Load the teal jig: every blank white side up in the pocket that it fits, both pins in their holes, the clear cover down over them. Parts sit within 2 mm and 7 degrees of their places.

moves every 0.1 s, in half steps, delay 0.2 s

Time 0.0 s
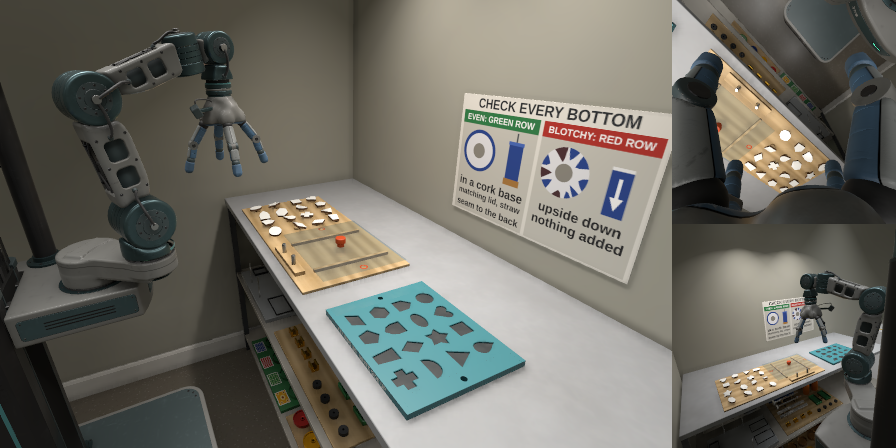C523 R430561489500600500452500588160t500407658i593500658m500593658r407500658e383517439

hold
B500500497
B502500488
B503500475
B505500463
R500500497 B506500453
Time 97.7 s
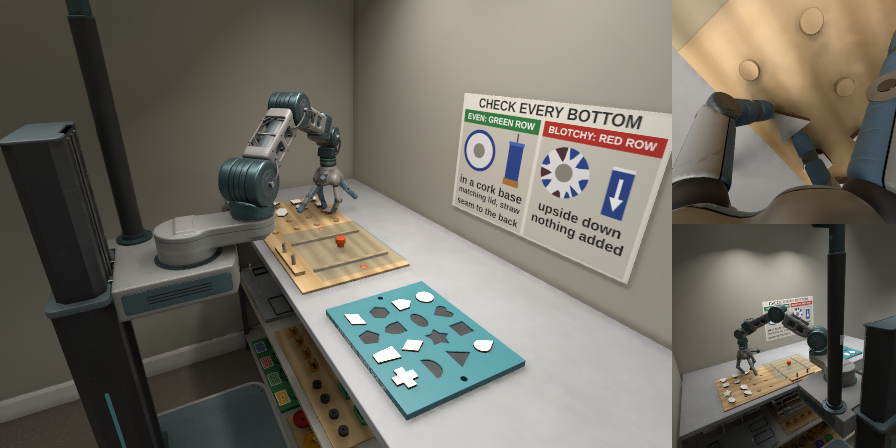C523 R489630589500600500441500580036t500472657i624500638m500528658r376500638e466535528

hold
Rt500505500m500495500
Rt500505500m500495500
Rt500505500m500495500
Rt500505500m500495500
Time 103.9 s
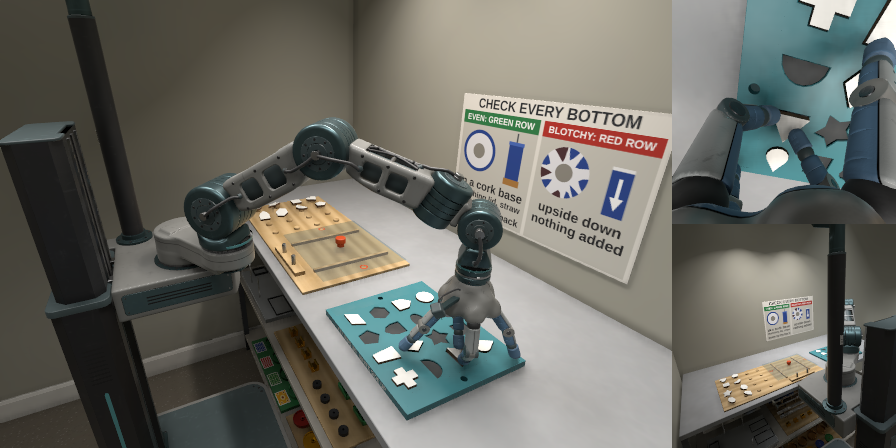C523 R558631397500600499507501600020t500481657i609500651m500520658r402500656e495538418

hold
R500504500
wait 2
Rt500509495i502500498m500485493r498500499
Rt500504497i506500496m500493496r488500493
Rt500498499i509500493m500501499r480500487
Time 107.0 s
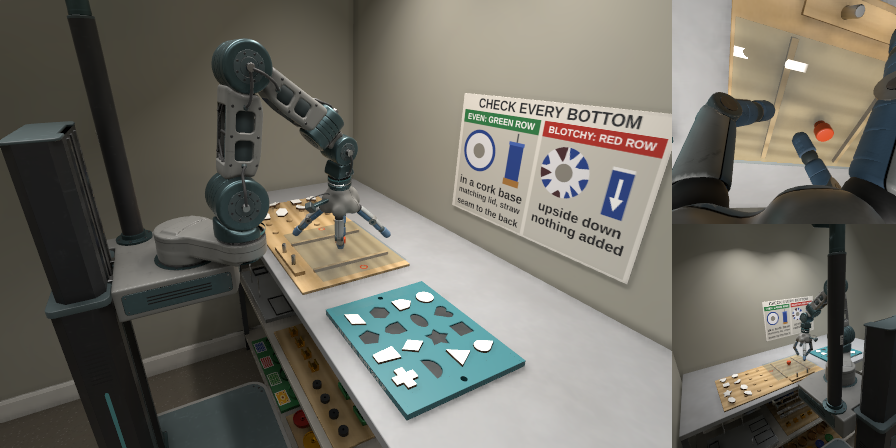C523 R494616502502598518507481598036t500473657i624500638m500528658r376500638e453505453

R418504637508498501500
R418506637508498501500
R418504635510500500500
R419506632510500500500
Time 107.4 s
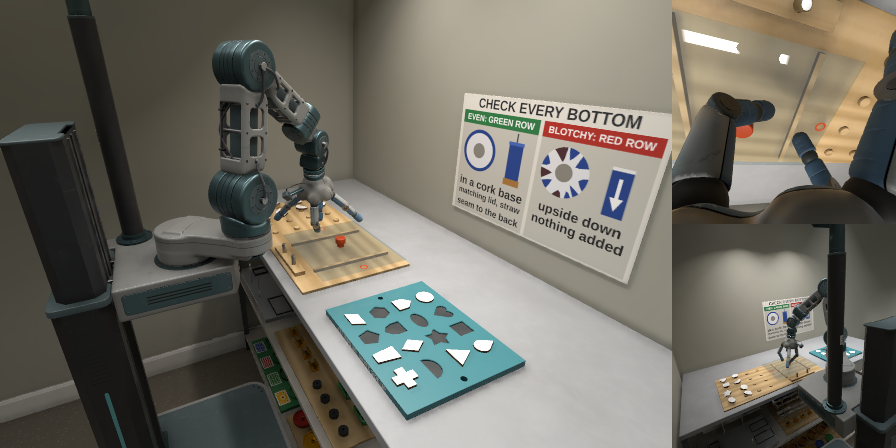C523 R477617531502597524507476597036t500473657i624500638m500528658r376500638e453505466

R418508635510500500500
R420510633509500498500
R422510629509500498500
R429510616508500501500
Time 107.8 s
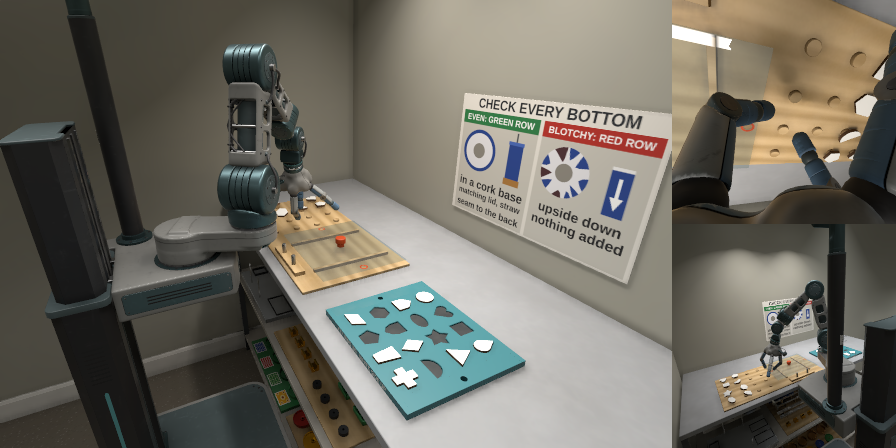C523 R462618556502596529507471595036t500473657i624500638m500528658r376500638e451507487

R442512597508500501500
R459510571
R477508542
R489504519
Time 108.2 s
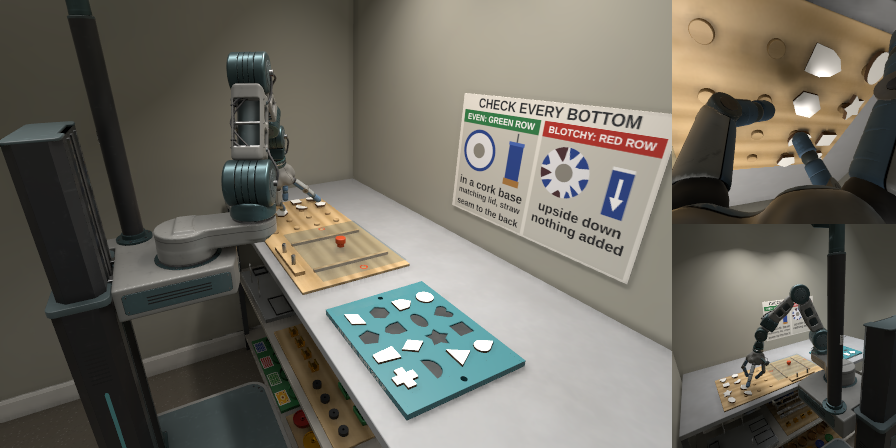C523 R447620579502594534507466594036t500473657i624500638m500528658r376500638e445511504

R497500505503500500500
R500500500
R502500499
hold
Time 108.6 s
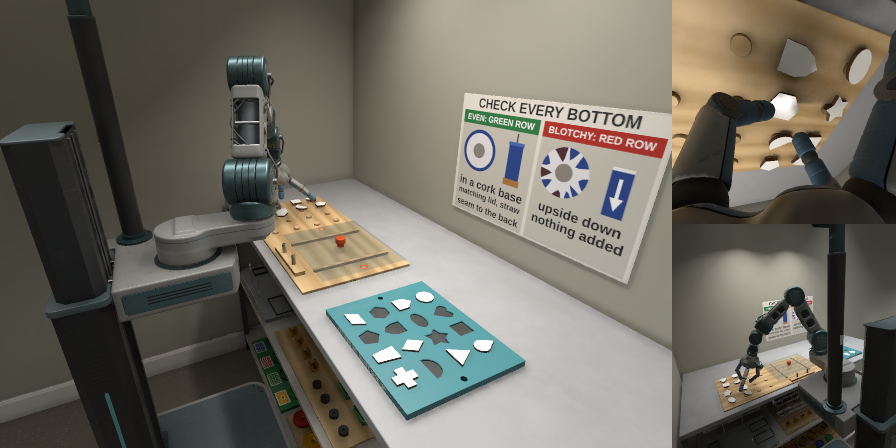C523 R445621583503594535507465593036t500473657i624500638m500528658r376500638e444512506

R501502502
R501514504
R502528509
R502536512
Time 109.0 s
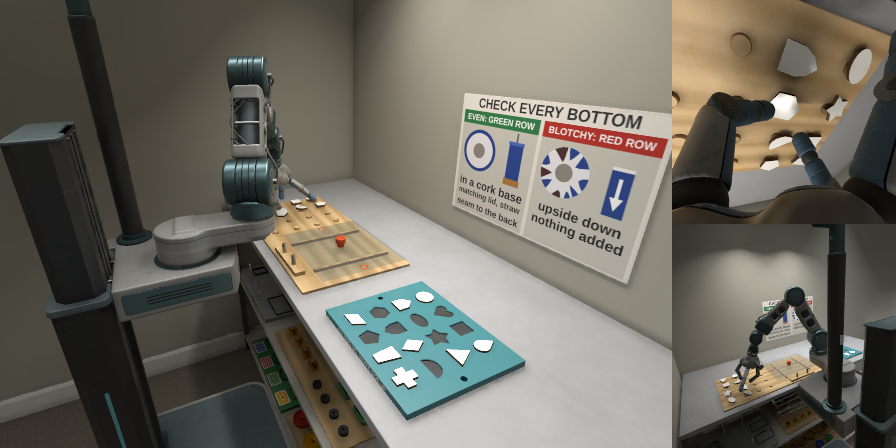C523 R445623583503594535507465593036t500473657i624500638m500528658r376500638e445512507

R500536513
R500528510
R501518507
R501508504
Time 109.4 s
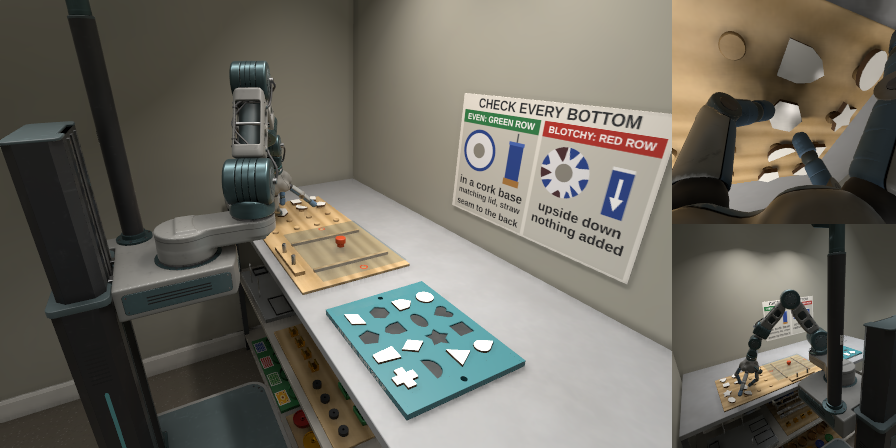C523 R445630586502594535507465593036t500473657i624500638m500528658r376500638e444516514

R501504502502498499500
hold
hold
hold
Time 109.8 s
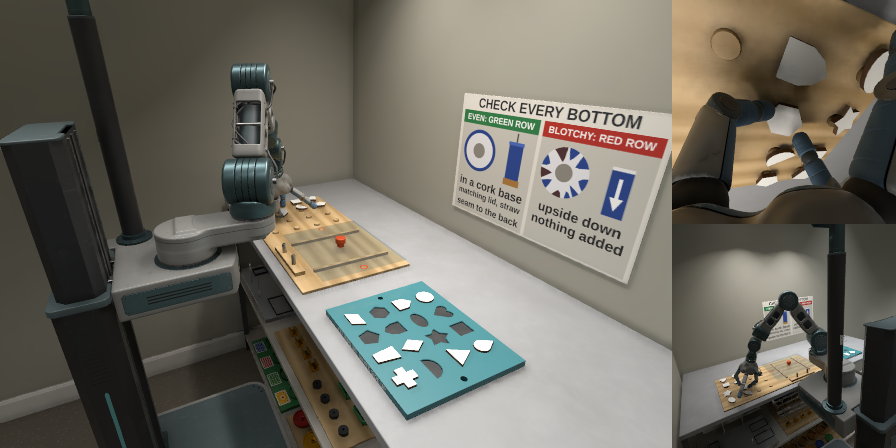C523 R445631586503593535506464593036t500473657i624500638m500528658r376500638e444516515

Rt500505500m500495500
hold
Rt500505500m500495500
Rt500505500m500495500
Rt500505500m500495500
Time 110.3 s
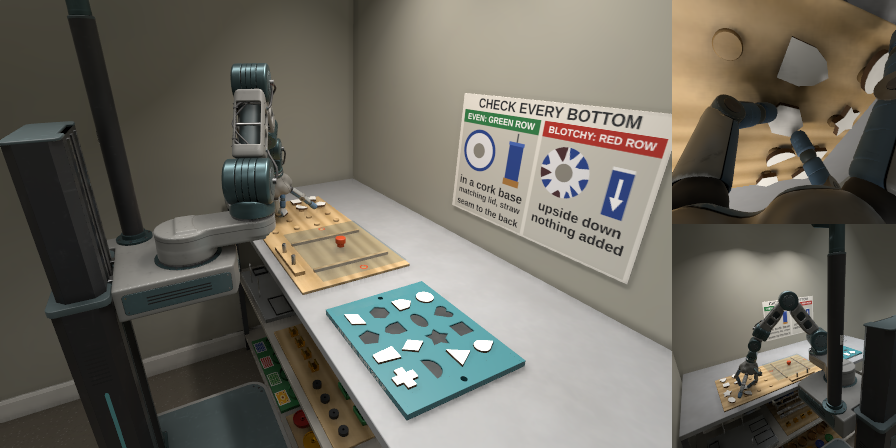C523 R445631586503593535506464593026t500478658i624500638m500523658r376500638e444516515

Rt500505500m500495500
Rt500505500m500494500
Rt500503499m500496498
Rt500506497i498500502m500490495r503500503
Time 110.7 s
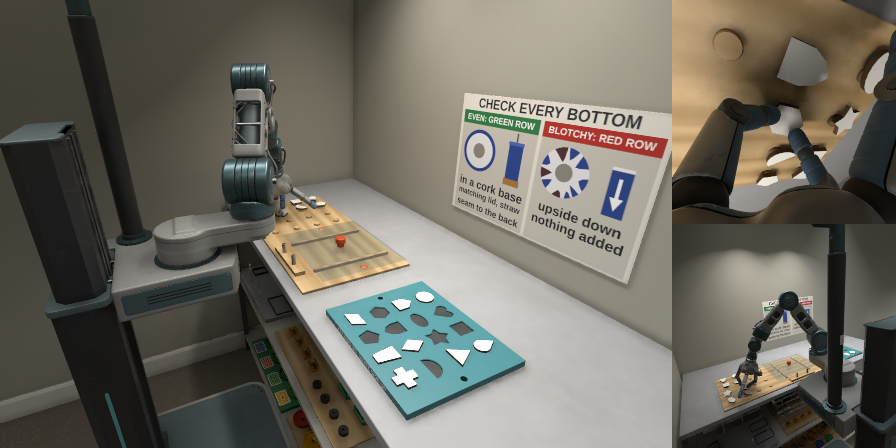C523 R445631586503593535506464593019t500482659i624500638m500520659r376500638e444516514

Rt500510494i496500504m500485491r506500505
R498494501i493500506m500483491r507500506
R498480501i493500505r507500505
R500468500i493500505r507500505
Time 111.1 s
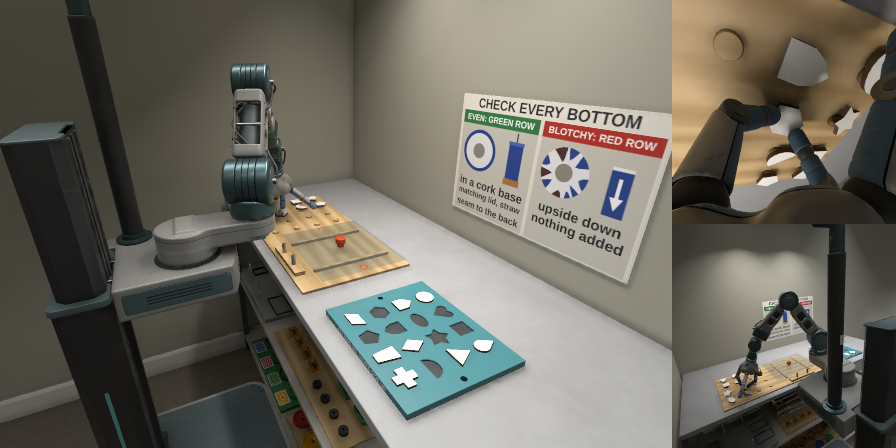C523 R445630586503594535506465593020t500482658i619500642m500520658r382500643e444516514

R500464500i493500505r507500505
R501472502i493500505r507500505
R500486500i493500505r507500505
Ri493500504r507500504
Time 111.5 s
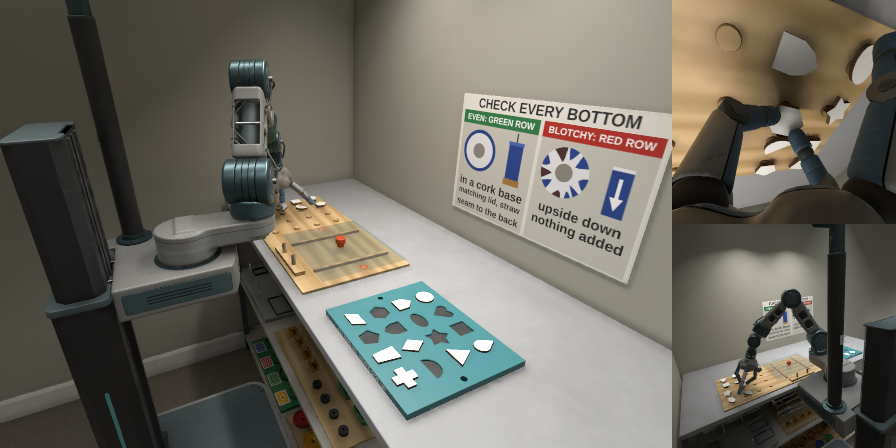C523 R445624586503593535506464593020t500482658i612500647m500520658r389500648e444514510

Ri493500504r507500504
Ri492500504r508500504
R500498500r507500504
R502490496497500500500i495500503r506500503
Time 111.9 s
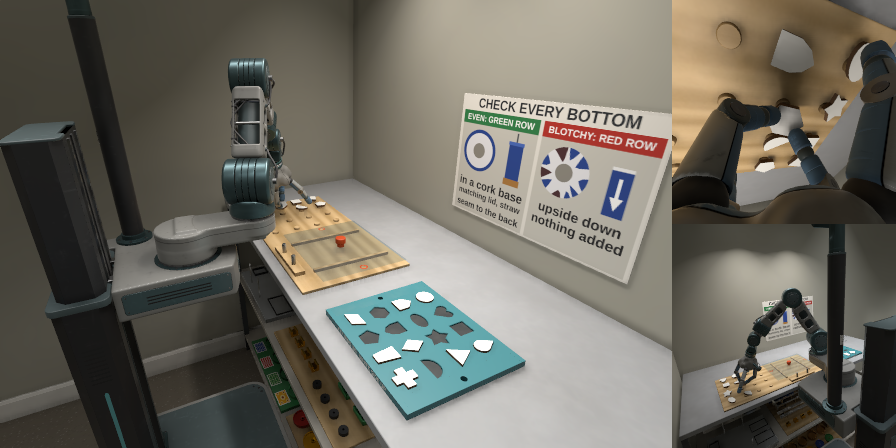C523 R445623586503593535506464593020t500482658i604500652m500520658r397500653e444513510

R505480491
R518472465497500500500i497500502
R533468435496500501500
R551472403493500501500
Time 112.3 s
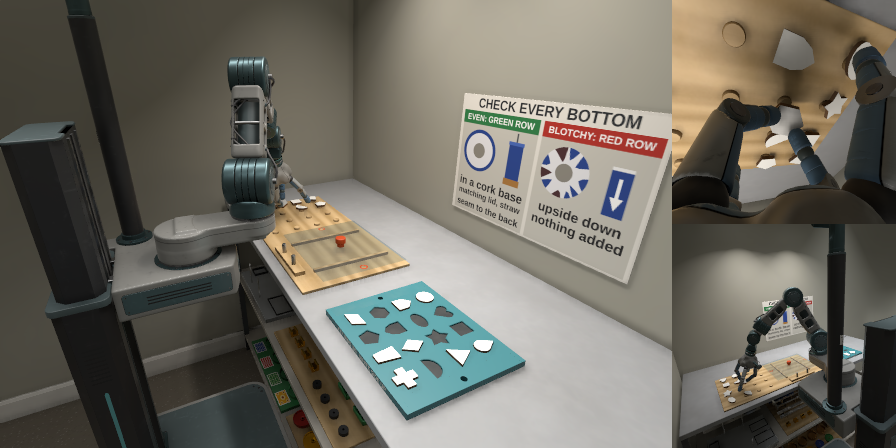C523 R447620583503594534506466594020t500482658i599500655m500520658r402500656e445511506

R562482379491500502500
R568492364491500502500
R571496358490500500500
R571498358488500502500
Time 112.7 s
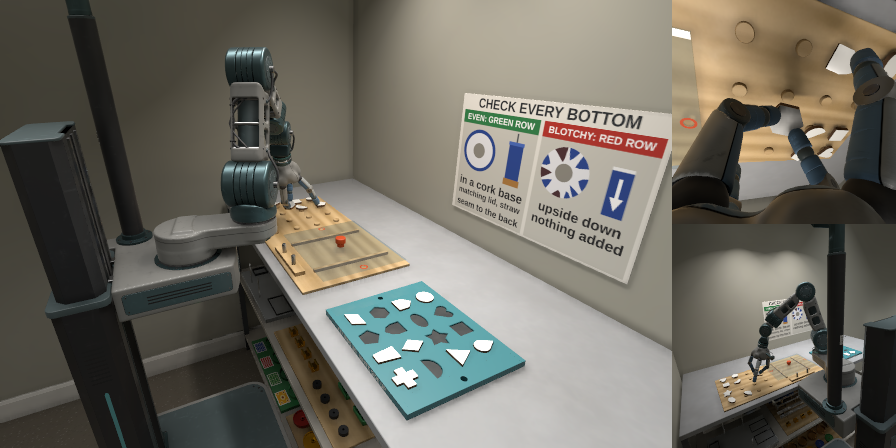C523 R461616555502596529506471596020t500482658i598500656m500520658r403500656e450507486

R571498358488502502500
R571500358488500502500e507498403
R573500357488500502500e503500411
R573502357490500500500e497502420
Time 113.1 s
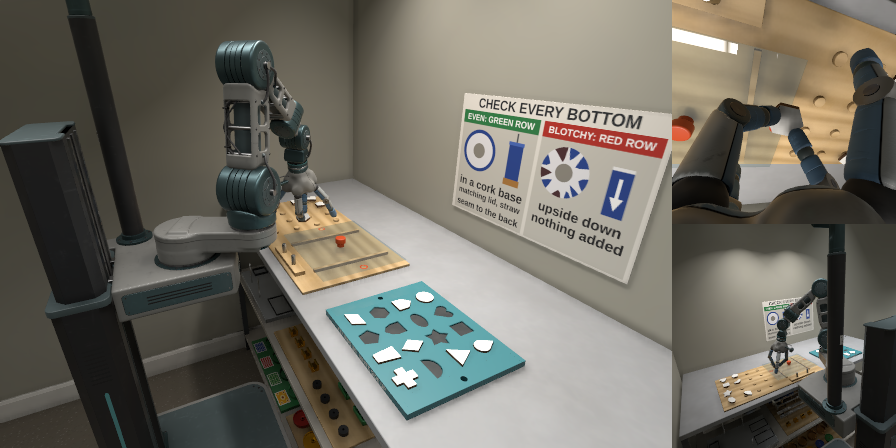C523 R476615526502598521506479597020t500482658i598500656m500520658r403500656e452505464

R571502361490502500500e493502431
R570504360488500502500e495502443
R571504358488500502500e500502452
R572508360490500500500
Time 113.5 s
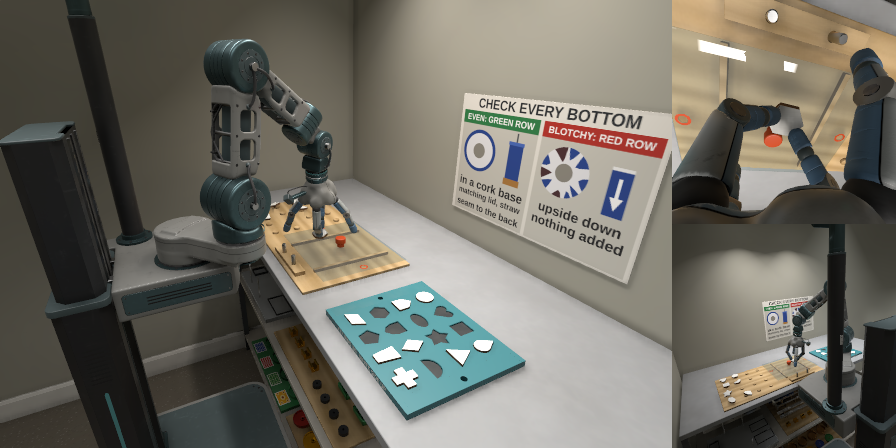C523 R489616500501599516507484599020t500482658i598500656m500520658r403500656e451505449

R572508360489502499500
R572512360489502499500
R571514361490500500500
R571518364490500500500
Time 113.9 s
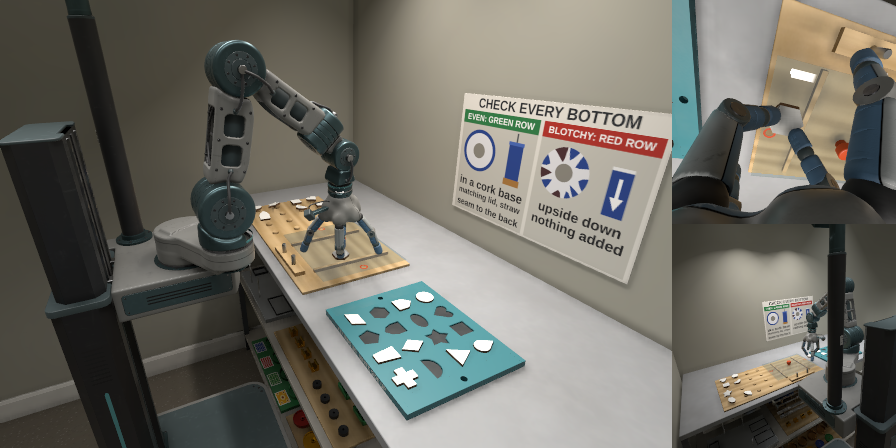C523 R506618466500600508507492599020t500482658i598500656m500520658r403500656e454506441

R567520369489500499500
R556522391489500499500
R545522413492502499500
R530518445
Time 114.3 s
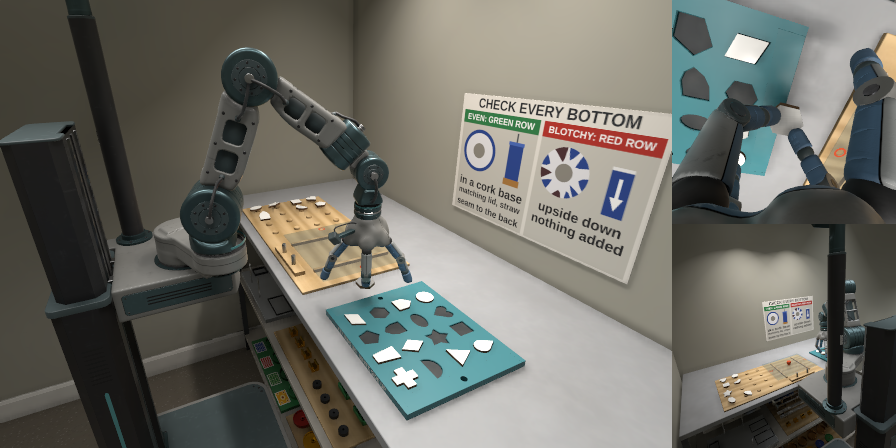C523 R518622443500600502507498600020t500482658i598500656m500520658r403500656e463510434

R517512471496500498500
R507504489
hold
hold
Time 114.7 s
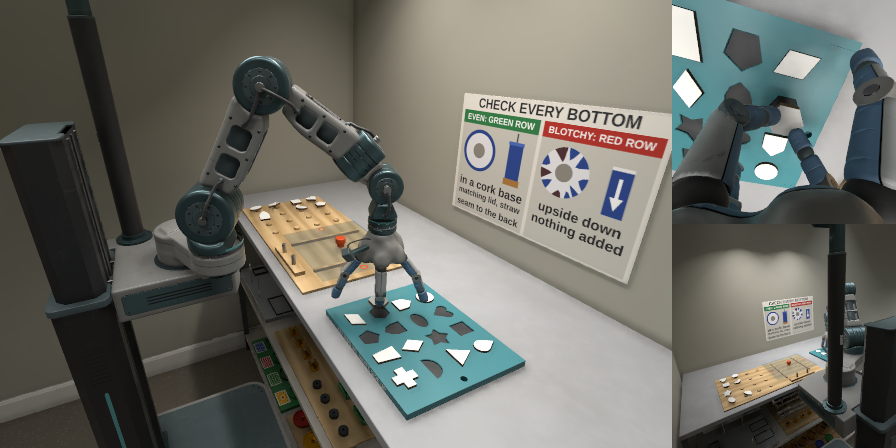C523 R523624434500600500507500600020t500482658i598500656m500520658r403500656e468512432

hold
hold
hold
R500502503
hold
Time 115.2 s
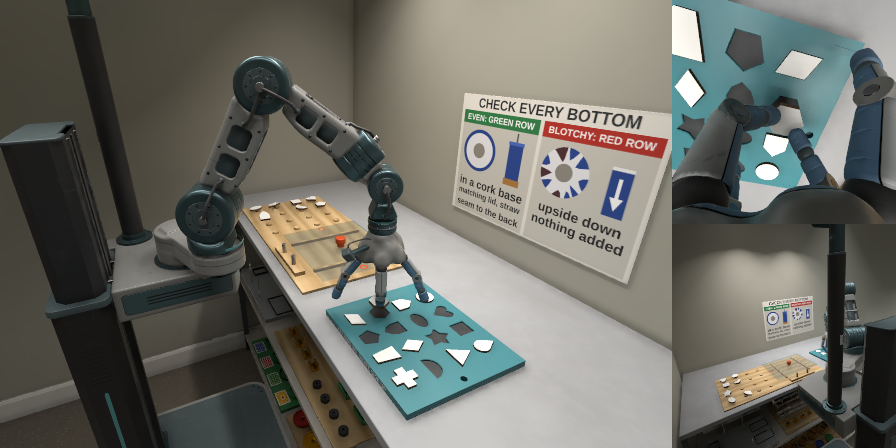C523 R523624434500600500507500600020t500482658i598500656m500520658r403500656e468512432

R501500502
hold
hold
hold
R502518499
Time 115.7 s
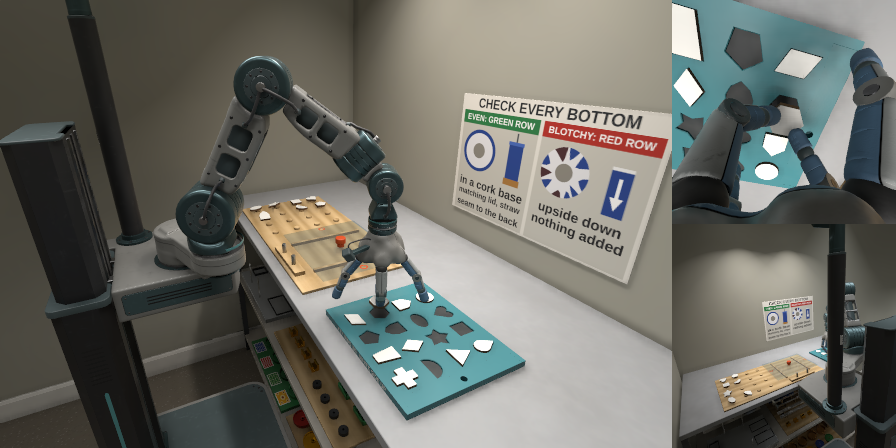C523 R523625435500600500507500600020t500482658i598500656m500520658r403500656e468512433

R502534499501498502500
R502534499
R502520499
R500512500
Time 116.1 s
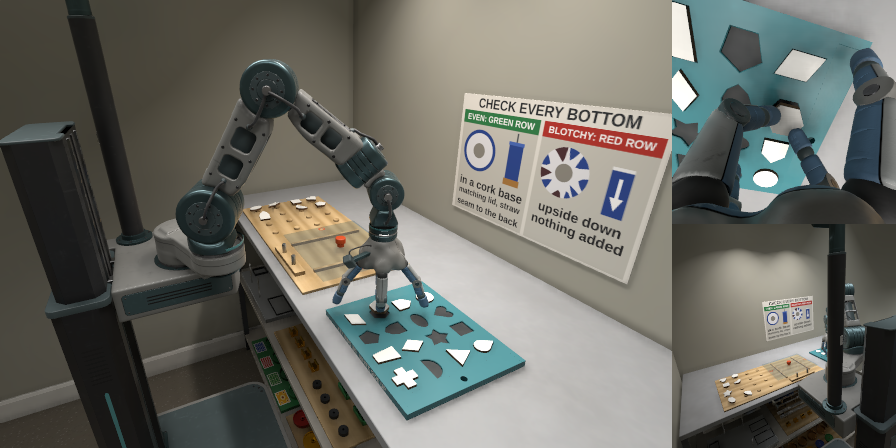C523 R523630435499600500506500600020t500482658i598500656m500520658r403500656e471514433

R500508500
R500506500
R500504500
hold
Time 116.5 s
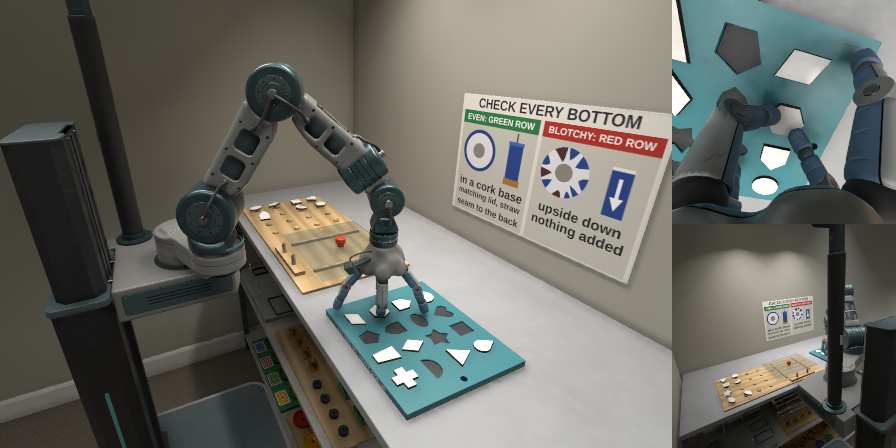C523 R523632435500600500506500600020t500482657i598500656m500520658r403500656e473515433

hold
hold
Rt500507496i507500497m500488494r493500497
Rt500500498i515500491m500496497r485500492
Rt500496500i519500488m500502499r478500486
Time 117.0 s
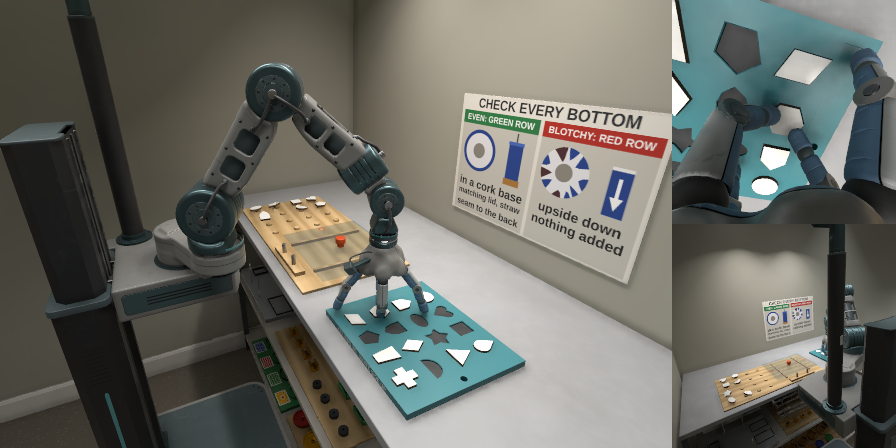C523 R523632435500600500506500600020t500481657i601500654m500520658r400500654e473515433

Rt500495501m500503500r482500487
Rt500496501i513500490m500504500r488500491
R498498501i509500492m500504501r492500493
R498490501
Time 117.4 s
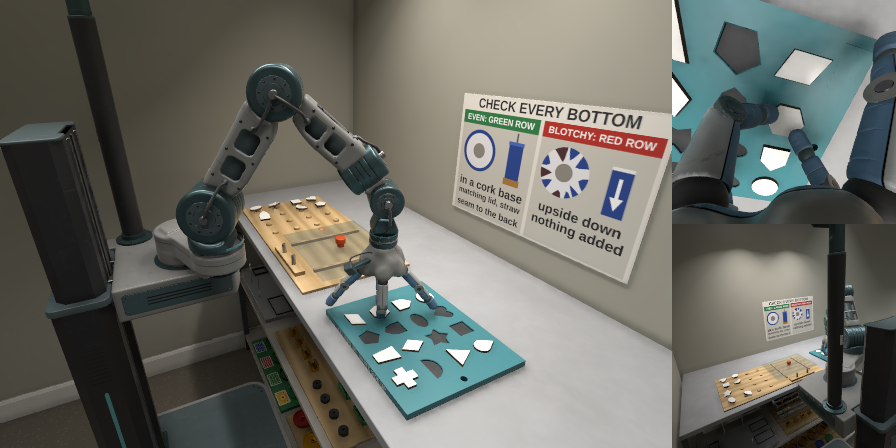C523 R523632434500600500506500600026t500477658i619500642m500522657r379500641e473515433

R497478505t500498500m500503501r498500498
R488458523500502500500
R475442548500506500500i500500501m500501500
R453444586500512500500
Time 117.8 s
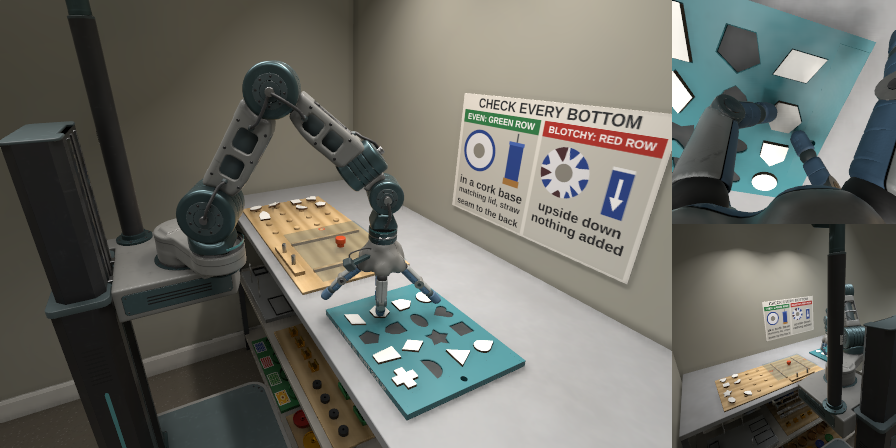C523 R522627436500600500507500600031t500475658i623500638m500525658r376500638e469513433

R434458617500518500500i501500500e438472534
R424472632500524500500e443478535
R418482637500528500500
R418488640501532502500
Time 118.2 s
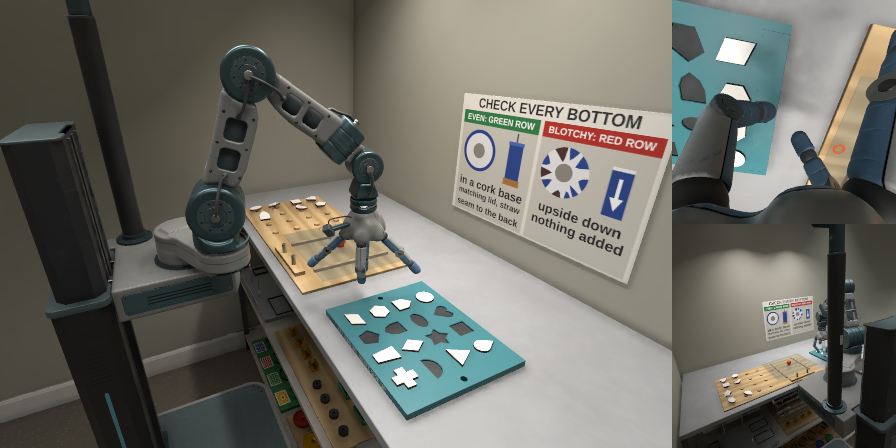C523 R510618458501600500519500598032t500475658i624500638m500525658r376500638e456507440

R416492642500532503500
R415496640500532503500
R413498641501532502500
R412498640501532502500
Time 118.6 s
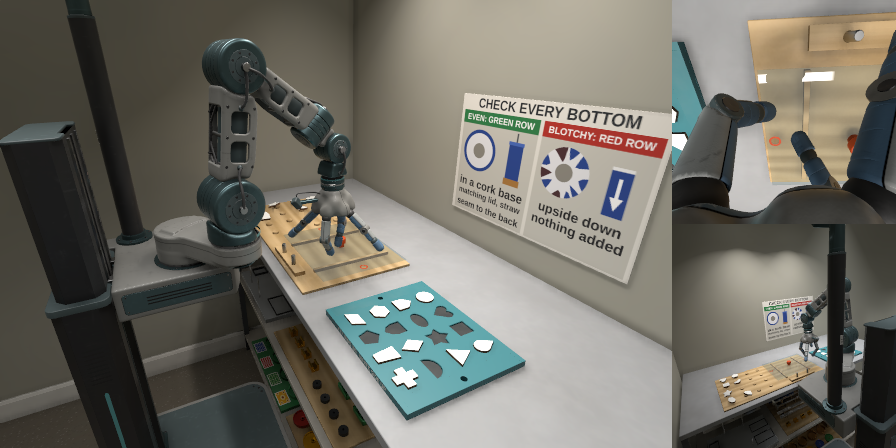C523 R492616487501600499541501591032t500475658i624500638m500525658r376500638e451505449

R411500638501532502500
R412502640501532502500
R412502640503532500500
R411504638503532500500
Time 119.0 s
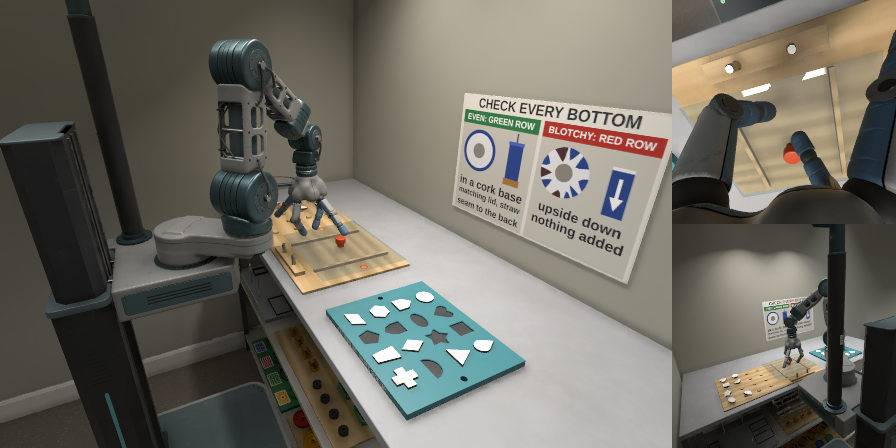C523 R471616520501600499564501577032t500475658i624500638m500525658r376500638e452505465

R409506637501532502500e491514607
R409506637501532502500e485522612
R411508635503532500500
R413510634503532500500
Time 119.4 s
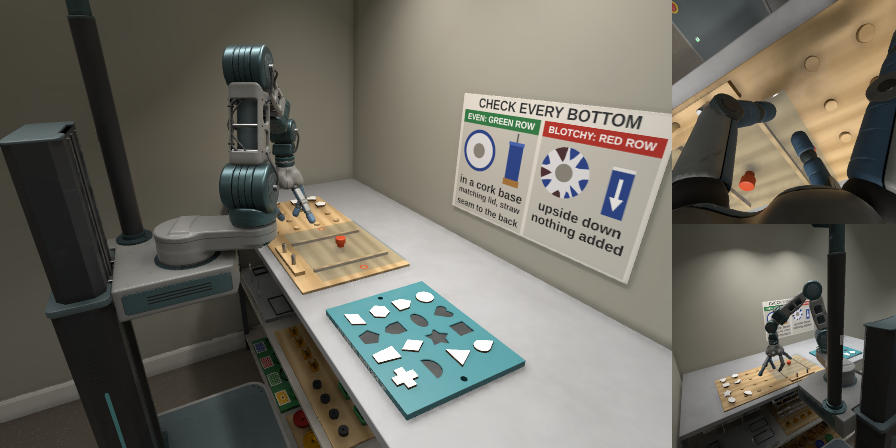C523 R454617545500600499579501562032t500475658i624500638m500525658r376500638e450508488

R416512629503532500500
R427514610501528502500
R443512586503522500500
R467510557503514500500
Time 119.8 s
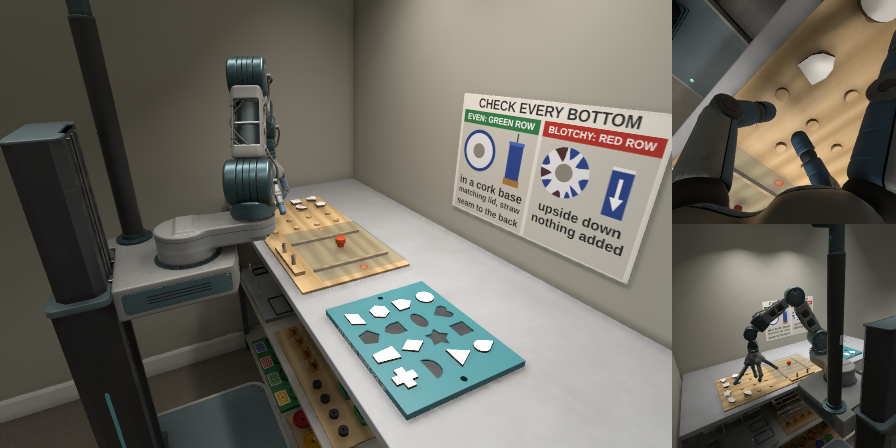C523 R436619571500600499590501543032t500475658i624500638m500525658r376500638e442514512

R482506532503508500500
R494504515
hold
hold
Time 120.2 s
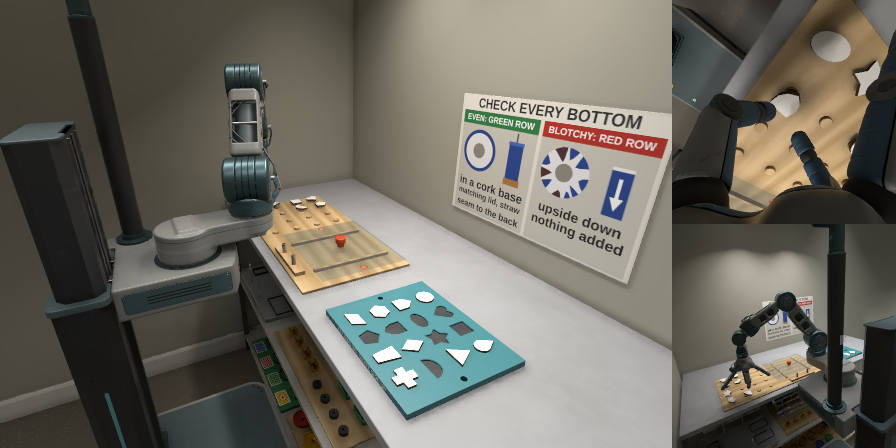C523 R431621579500600499593500536032t500475658i624500638m500525658r376500638e438517519

hold
hold
hold
hold
R500500497
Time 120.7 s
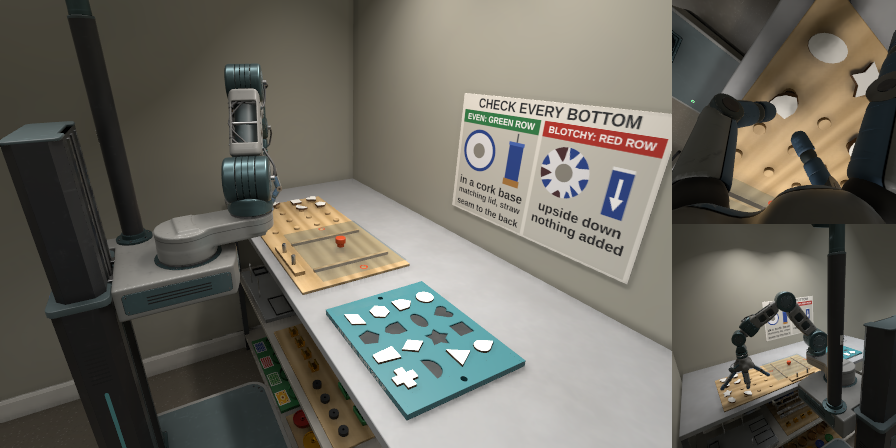C523 R431621579500600500593500536032t500475658i624500638m500525658r376500638e439517519

hold
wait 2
R500514500
R499530498
R499540498
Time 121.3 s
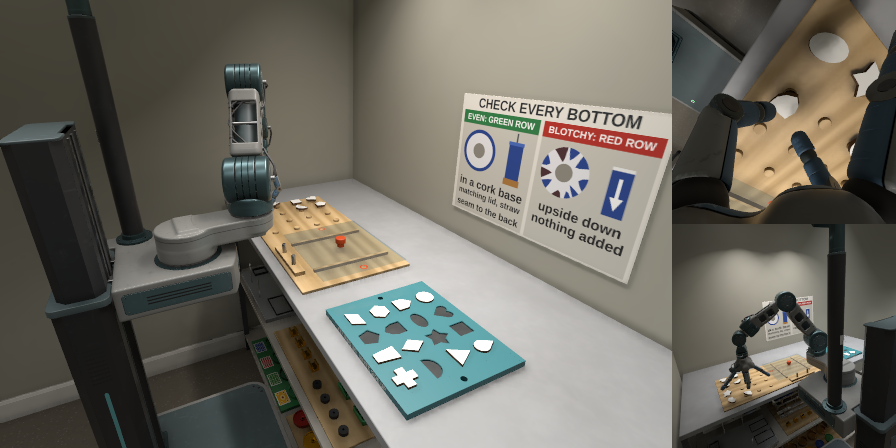C523 R431621579500600500593500536032t500475658i624500638m500525658r376500638e439517519

R499538498
R499530498
R499518498
R500510500
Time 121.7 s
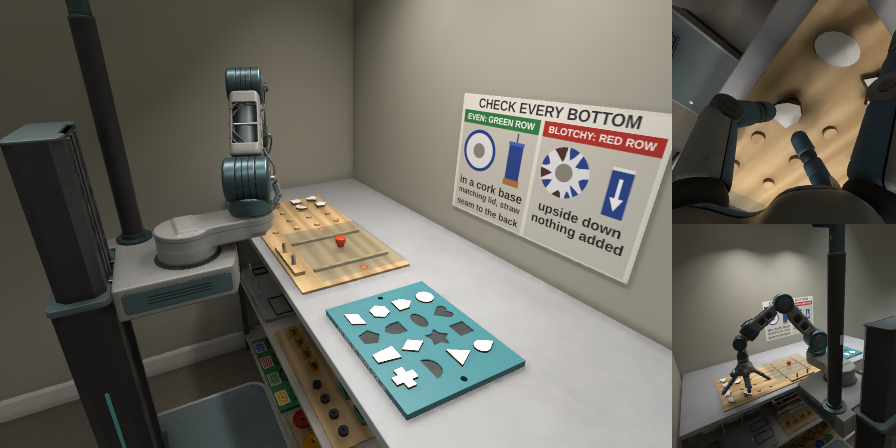C523 R431629579500600500593500536032t500475658i624500638m500525658r376500638e438519523

R500504500
hold
R500500500
Rt500505500m500495500
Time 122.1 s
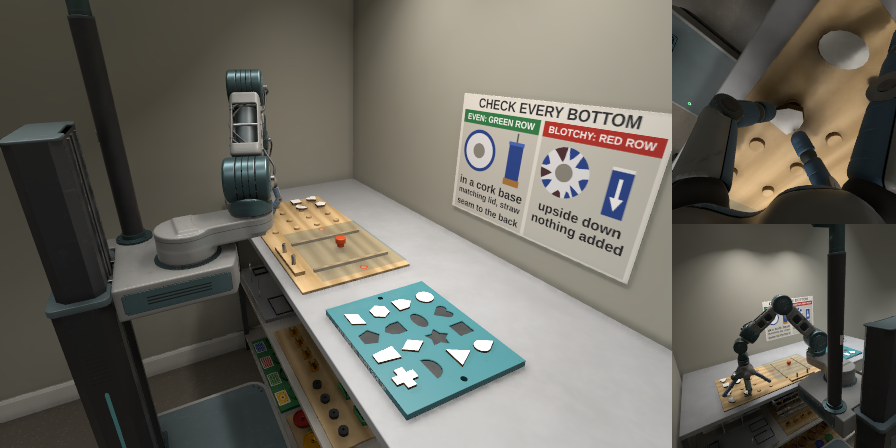C523 R430631579500600500593500536032t500475658i624500638m500525658r376500638e438520523

hold
Rt500505500m500494500
Rt500505500m500494500
Rt500505500m500494500
Rt500506500m500494500
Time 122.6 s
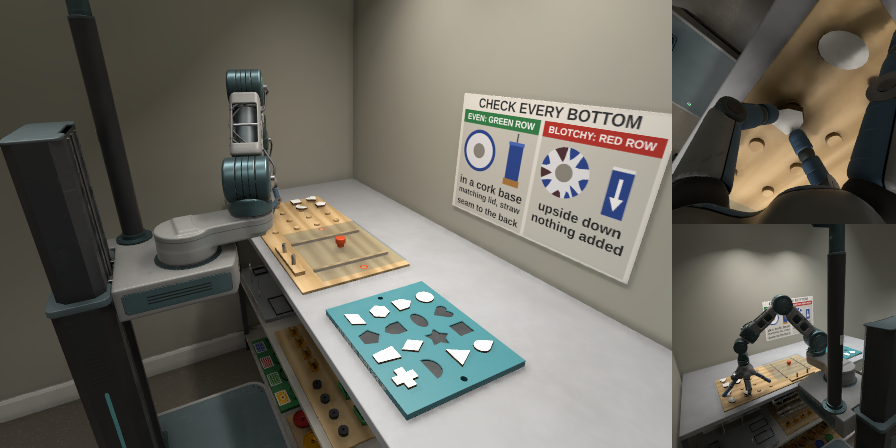C523 R431631579500600500593500536022t500480658i624500638m500520658r376500638e438520523

Rt500506500m500499500
Rt500503498i499500501m500495497
Rt500506496i497500503m500489494r504500504
Rt500509494i493500506m500483491r507500506
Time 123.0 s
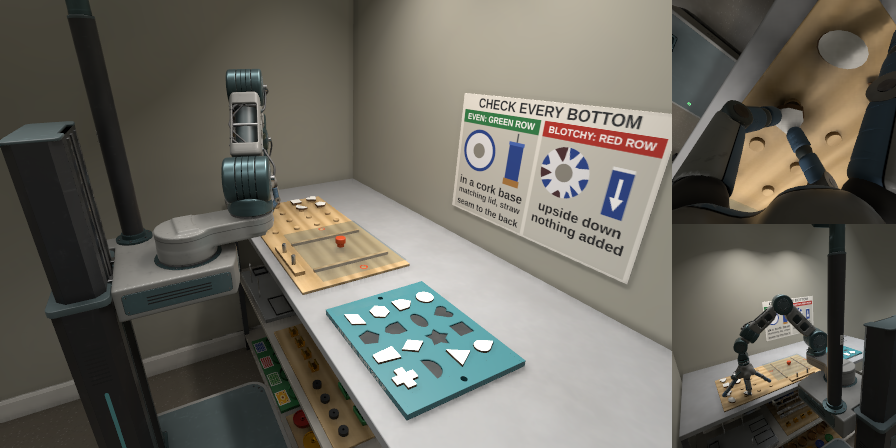C523 R430630578500600500593500536016t500484659i624500638m500519659r376500638e438520523

R500494500t500511494i493500506m500482491
R500480500i493500506r507500505
R500468500t500508496i493500505m500487493r507500505
R500464500t500505498i493500505m500491496r507500505
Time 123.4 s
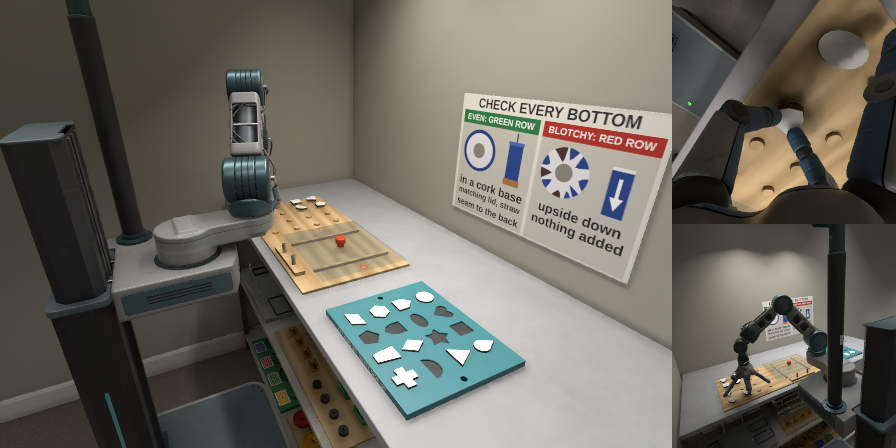C523 R431630579500600500593500536016t500483658i618500643m500518658r382500643e438519522

R500472500r507500505
R500486500i494500504r507500505
Ri495500503r507500504
hold
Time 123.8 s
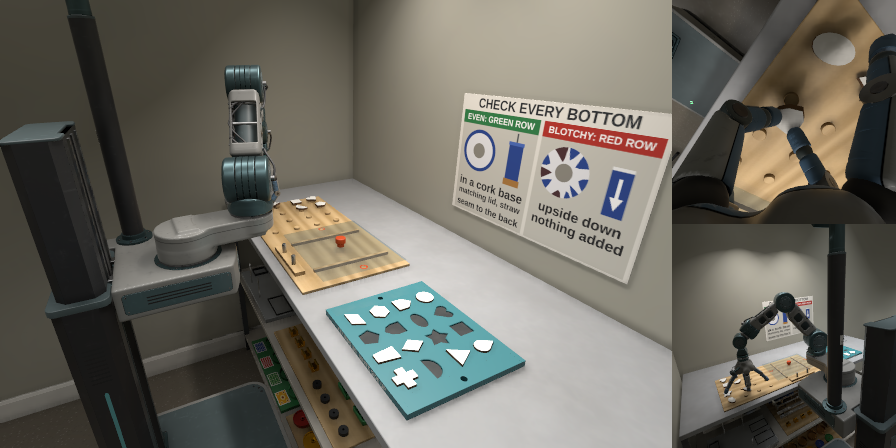C523 R431623579500600500593500536016t500483658i611500648m500518658r390500649e438517520

hold
R502490496500498500500i497500501
R507480489500494500500
R522472467500486500500
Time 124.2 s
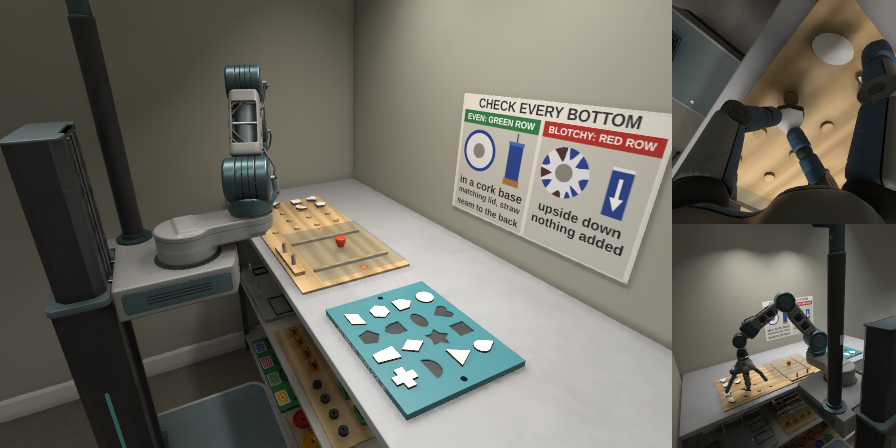C523 R431623579500600500593500537016t500483658i606500651m500518658r396500653e438517519

R542468441500480500500
R566472409500472500500m500490495
R579482388498466501500t500506497i498500502m500488495r502500501
R586492374498462501500t500508496i496500502m500487493r503500502
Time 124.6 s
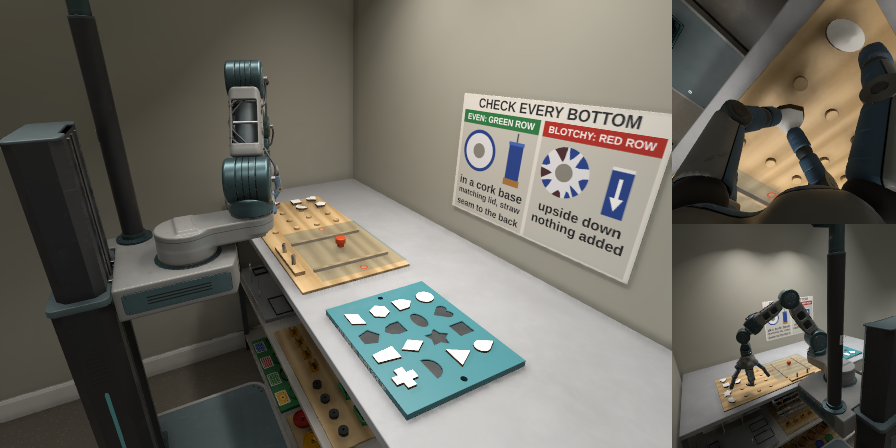C523 R437617570500600500588500547016t500483658i604500652m500518658r396500653e443512507

R588496370498462501500i495500503m500485493r504500502
R589498368500462500500t500510495m500484492r504500502
R587498366499462498500i497500502m500482491
R585500366497460500500r502500501
